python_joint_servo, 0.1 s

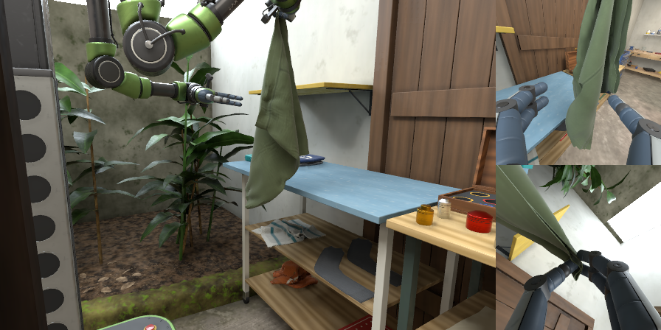R joints 13 1 133 39 -79 -87, 545 -123 1370, 47 88 0, -68 36 64, 0, tips 0 -7 146, 12 6 147, -12 4 147. L joints 14 -7 95 81 -106 2, 486 83 1111, 61 -77 -18, -79 -62 0, 89, tips 0 54 145, 12 -53 147, -12 -52 147. Torso joints 834. Base. Camera -25 -926 1073, 49 85 -18, 87 -50 0
right.servo_j([0.233, 0.025, 2.322, 0.681, -1.374, -1.521])
right.gripper.move(0.000)
right.move_thumb(0.000, -0.007, 0.146)
right.move_index(0.012, 0.006, 0.147)
right.move_middle(-0.012, 0.004, 0.147)
left.servo_j([0.239, -0.121, 1.659, 1.422, -1.842, 0.040])
left.gripper.move(0.089)
left.move_thumb(0.000, 0.054, 0.145)
left.move_index(0.012, -0.053, 0.147)
left.move_middle(-0.012, -0.052, 0.147)
torso.move(0.834)
base.move(0.000, 0.000, 0.000)

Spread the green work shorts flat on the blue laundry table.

right.servo_j([0.233, 0.025, 2.323, 0.682, -1.373, -1.520])
right.move_thumb(0.000, 0.020, 0.130)
right.move_index(0.012, -0.015, 0.136)
right.move_middle(-0.012, -0.018, 0.136)
left.servo_j([0.239, -0.122, 1.659, 1.422, -1.842, 0.039])
left.gripper.move(0.090)
left.move_middle(-0.012, -0.053, 0.147)
